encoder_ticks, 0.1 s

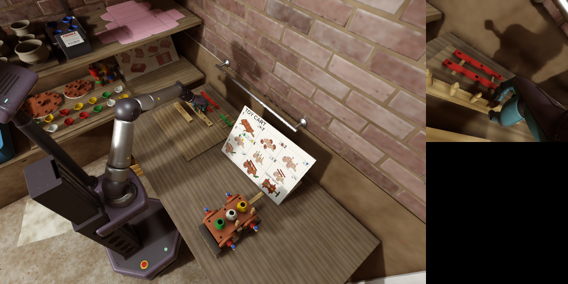R joints -30 40 -7 73 -27 39 53, 666 234 864, 0 -1 -100, 99 -17 0, 26, tips 15 26 125, 24 67 126, 6 67 125, -10 40 66, -21 39 59. Torso joints 524. Base. Camera 169 -610 1865, 34 48 -81, 81 -58 -1
1706,2500,1972,2882,1741,2496,2648,26,15,26,125,24,67,126,6,67,125,-10,40,66,-21,39,59,524,0,0,2048

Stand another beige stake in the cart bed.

1708,2496,1974,2886,1744,2493,2647,26,15,26,125,24,68,126,6,67,125,-10,40,66,-21,39,59,524,0,0,2048
